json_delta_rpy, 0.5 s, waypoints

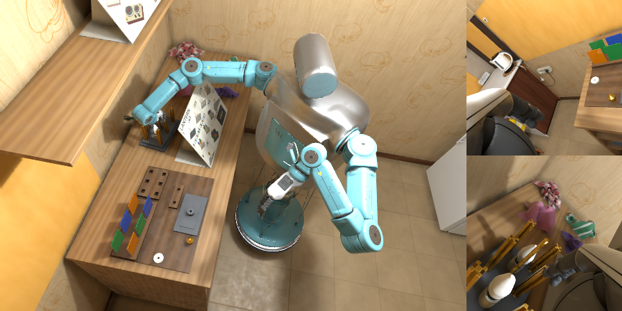R 440 -522 160, 0 0 -100, -84 -55 0, 96, tips 15 -11 123, 23 102 125, 6 100 126. L 376 171 387, 0 0 -100, -100 0 0, 96, tips 15 12 123, 21 -106 124, 4 -106 125. Base. Camera 807 391 1271, -41 -41 -82, -77 63 7

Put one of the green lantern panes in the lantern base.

{"right": {"position": {"x": 0.0, "y": 0.0, "z": 8.0}, "thumb": {"thumb_x": 0.1, "thumb_y": -1.1, "thumb_z": 0.3}, "index": {"index_x": 0.6, "index_y": 3.3, "index_z": -1.6}, "middle": {"middle_x": 0.1, "middle_y": 5.9, "middle_z": -0.2}}, "left": {"position": {"x": 0.0, "y": 0.0, "z": 8.0}}, "base": {"forward": -0.3, "left": -0.4, "turn_left": 0.0}}
